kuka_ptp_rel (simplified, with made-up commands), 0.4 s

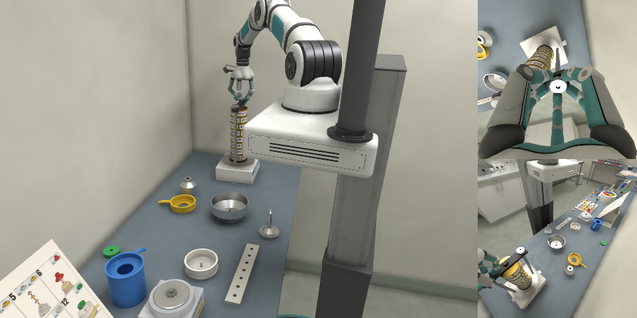R joints 54 64 50 0 67 102, 485 -585 372, 0 0 -100, -92 -40 0, 33, tips 0 -25 146, 23 -8 146, 14 20 146, -14 19 146, -24 -7 147. Torso joints 918. Base. Camera -95 858 749, 35 -84 -41, -92 -39 1

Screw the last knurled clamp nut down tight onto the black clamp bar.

PTP_REL {A1 -0.05, A2 0.08, A3 -0.18, A4 -0.03, A5 0.12, A6 -44.94}
GRIP(32.9)
SET_thumb({thumb_x 0.0, thumb_y -0.9, thumb_z -0.9})
SET_middle({middle_x 0.7, middle_y 0.5, middle_z 1.1})
